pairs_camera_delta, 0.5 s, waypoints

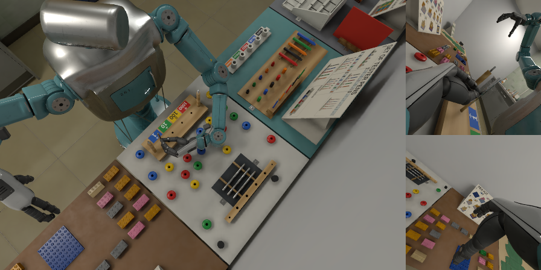R -419 158 644, -1 30 95, 68 70 -22, 96, tips 15 -12 123, 21 106 124, 4 106 125. L -159 21 1009, -91 -40 13, 42 -86 27, 0, tips 14 -47 122, 21 -52 124, 4 -50 123. Base. Camera 1882, 1 -31 -95

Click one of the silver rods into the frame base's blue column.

R: position x=+0 y=+0 z=+0 | L: position x=-1 y=-1 z=+1 rotation rx=-0.1 ry=+0.1 rz=+0.0 grip=+23 thumb thumb_x=+2 thumb_y=+23 thumb_z=+3 index index_x=+0 index_y=-17 index_z=+2 middle middle_x=+0 middle_y=-17 middle_z=+2 | base forward=+0 left=+0 turn_left=+0.0
